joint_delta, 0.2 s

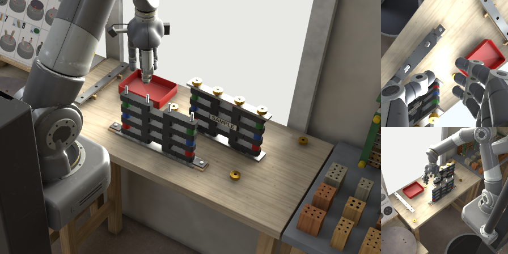R joints 14 26 32 113 -30 50 -30, 547 121 1044, 4 4 -100, 71 70 6, 35, tips 0 -30 176, 30 28 178, 0 28 178, -30 28 178. Torso joints 847. Base. Camera -554 -716 1975, 66 40 -63, 56 -83 6

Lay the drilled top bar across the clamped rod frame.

R440568507438446521446499t500500500i500500500m500500500r500500500
